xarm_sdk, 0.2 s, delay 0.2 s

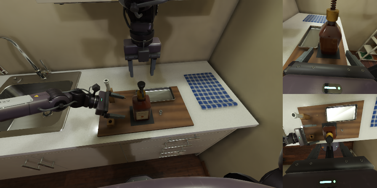R 477 -53 325, 0 0 -100, 0 -100 0, 65. L 477 47 116, 0 -89 -45, -100 0 0, 110. Base. Camera 133 -8 611, 64 -8 -76, -12 -99 0
right.set_servo_cartesian([477.3, -52.5, 325.1, 180.0, -0.1, 0.0])
right.set_gripper_position(504)
left.set_servo_cartesian([477.4, 47.4, 116.2, 180.0, -63.0, -90.1])
left.set_gripper_position(850)
base.move(0.0, 0.0, 0.0)

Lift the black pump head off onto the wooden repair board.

right.set_servo_cartesian([478.4, -51.3, 283.5, 179.9, -0.1, 0.0])
left.set_servo_cartesian([479.2, 7.5, 106.7, 180.0, -63.0, -90.2])
base.move(0.0, -0.2, 0.0)
